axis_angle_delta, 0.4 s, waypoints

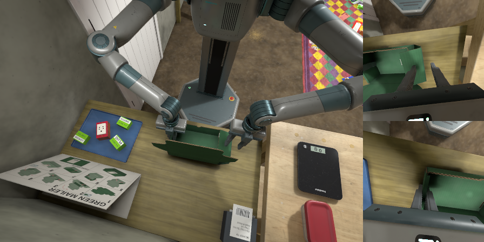R 628 -69 19, 14 1 -99, -12 99 -1, 9. L 591 213 94, 16 -13 -98, -12 98 -15, 50. Base. Camera 897 99 896, -39 -16 -91, -32 95 -3

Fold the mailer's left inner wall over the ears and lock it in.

right position: -0.1 0.2 -0.5; rotation: 0.47 0.36 0.80 0.5; gripper: 0.7
left position: 0.5 -2.0 0.3; rotation: -0.99 -0.14 0.00 4.6; gripper: 5.0
base: 0.0 0.0 0.0
